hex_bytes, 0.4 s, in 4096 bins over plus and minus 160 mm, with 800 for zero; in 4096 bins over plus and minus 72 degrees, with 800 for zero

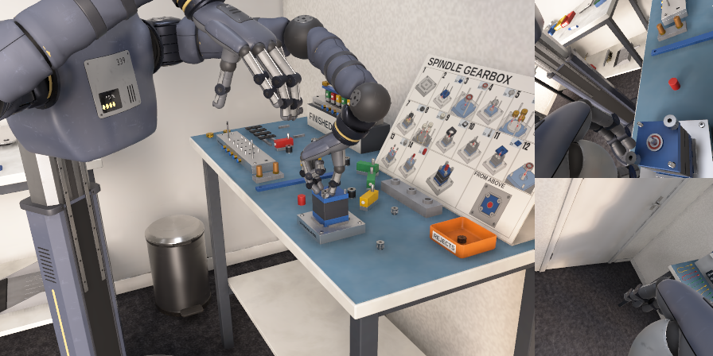R -26 192 729, 0 100 0, 87 0 -49, 96, tips 15 -12 123, 21 106 124, 4 106 125, -13 107 122, -28 104 102. L 94 463 1056, 0 100 0, 83 0 -56, 16, tips 15 -31 125, 24 -62 125, 7 -62 126, -10 -43 56, -22 -42 51. Base. Camera 575, -2 38 92, 100 5 0

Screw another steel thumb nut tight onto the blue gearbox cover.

8008008008008008000008008008008008008008008008008008008008008008008037FF7FD8078072D3D128008008008008008008008008008038278577FA80F834800800800
